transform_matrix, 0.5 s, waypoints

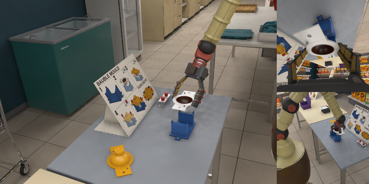R 596 113 136, 23 57 -79, -93 37 0, 107. Camera 315 1196 746, 38 -81 -45, -91 -40 -6
matrix: -0.297 -0.927 0.229 0.596 -0.734 0.375 0.567 0.113 -0.611 0.000 -0.792 0.136; gripper: 0.107

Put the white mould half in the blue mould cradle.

matrix: -0.293 -0.931 0.220 0.590 -0.735 0.366 0.571 0.156 -0.611 0.005 -0.791 0.098; gripper: 0.097
